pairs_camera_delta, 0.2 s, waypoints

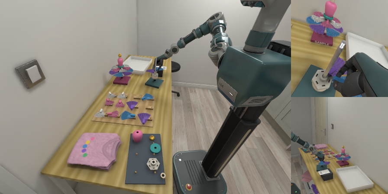R 104 -250 1171, -17 89 43, -86 -35 38, 0, tips 15 36 124, 16 59 125, 6 44 66, -10 43 58, -21 41 53. Base. Camera 634, 2 -80 -60

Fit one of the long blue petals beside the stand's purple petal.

position x=-3 y=+6 z=-5 rotation rx=+2.6 ry=+3.1 rz=-1.3 grip=-1 thumb thumb_x=+0 thumb_y=+3 thumb_z=-1 index index_x=+0 index_y=-4 index_z=-1 middle middle_x=+0 middle_y=+0 middle_z=+0 ring ring_x=+0 ring_y=+0 ring_z=+0 little little_x=+0 little_y=+0 little_z=+0 | base forward=+0 left=+0 turn_left=+0.0
